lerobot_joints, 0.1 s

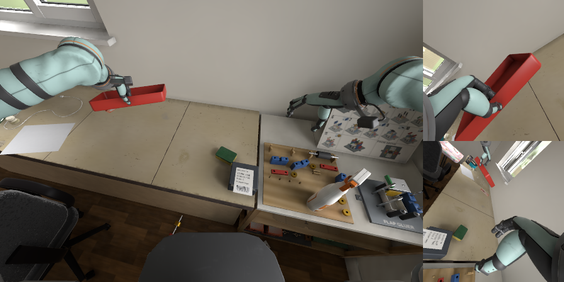R joints 51 93 -41 121 114 -55 13, 438 -262 1090, 6 6 -100, 71 70 8, 64, tips 12 1 104, 18 78 105, 3 77 105. L joints 67 72 -52 108 87 -93 90, 542 278 1080, 0 -1 -100, -98 -17 0, 0, tips 13 -34 104, 17 -44 105, 3 -45 104. Torso joints 297. Base. Head 0 48. Camera 109 0 1419, 61 0 -79, 0 -100 0
{"right_j1.pos": 50.7, "right_j2.pos": 92.6, "right_j3.pos": -40.8, "right_j4.pos": 121.3, "right_j5.pos": 113.5, "right_j6.pos": -55.3, "right_j7.pos": 12.7, "right_grip.pos": 79, "right_thumb_x.pos": 12.4, "right_thumb_y.pos": 1.1, "right_thumb_z.pos": 104.3, "right_index_x.pos": 18.0, "right_index_y.pos": 77.8, "right_index_z.pos": 105.5, "right_middle_x.pos": 3.0, "right_middle_y.pos": 77.2, "right_middle_z.pos": 105.2, "left_j1.pos": 67.4, "left_j2.pos": 71.5, "left_j3.pos": -51.9, "left_j4.pos": 107.8, "left_j5.pos": 86.8, "left_j6.pos": -92.9, "left_j7.pos": 89.9, "left_grip.pos": 0, "left_thumb_x.pos": 13.2, "left_thumb_y.pos": -34.5, "left_thumb_z.pos": 103.6, "left_index_x.pos": 17.4, "left_index_y.pos": -44.0, "left_index_z.pos": 105.2, "left_middle_x.pos": 3.0, "left_middle_y.pos": -44.7, "left_middle_z.pos": 103.8, "t1.pos": 296.9, "forward.pos": 0.0, "left.pos": 0.0, "turn_left.pos": 0.0, "pan.pos": 0.0, "tilt.pos": 48.0}

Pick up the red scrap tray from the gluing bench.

{"right_j1.pos": 50.6, "right_j2.pos": 92.8, "right_j3.pos": -40.8, "right_j4.pos": 121.4, "right_j5.pos": 113.6, "right_j6.pos": -55.0, "right_j7.pos": 12.5, "right_grip.pos": 79, "right_thumb_x.pos": 12.3, "right_thumb_y.pos": 1.4, "right_thumb_z.pos": 104.3, "right_index_x.pos": 18.0, "right_index_y.pos": 77.8, "right_index_z.pos": 105.5, "right_middle_x.pos": 3.0, "right_middle_y.pos": 77.3, "right_middle_z.pos": 105.3, "left_j1.pos": 67.4, "left_j2.pos": 71.6, "left_j3.pos": -51.9, "left_j4.pos": 108.0, "left_j5.pos": 86.7, "left_j6.pos": -93.1, "left_j7.pos": 90.2, "left_grip.pos": 0, "left_thumb_x.pos": 14.3, "left_thumb_y.pos": -55.5, "left_thumb_z.pos": 93.5, "left_index_x.pos": 15.7, "left_index_y.pos": -24.5, "left_index_z.pos": 95.2, "left_middle_x.pos": 4.0, "left_middle_y.pos": -35.7, "left_middle_z.pos": 97.7, "t1.pos": 297.0, "forward.pos": -1.9, "left.pos": -0.1, "turn_left.pos": 4.5, "pan.pos": 0.0, "tilt.pos": 48.0}
